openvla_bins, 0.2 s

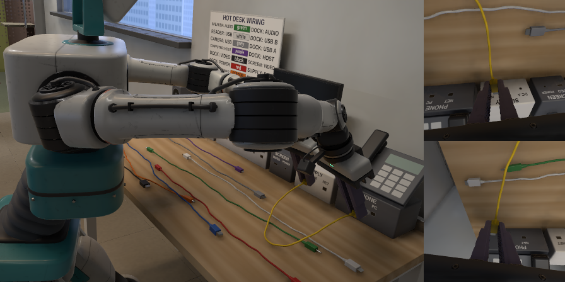R 327 154 877, 41 78 48, -38 -34 86, 15. L 261 103 1070, 32 73 60, -64 -30 71, 15. Base. Camera 1284, 6 -94 -34

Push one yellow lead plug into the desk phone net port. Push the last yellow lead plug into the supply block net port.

133 138 133 129 102 119 0 136 143 131 129 139 132 0 128 128 128
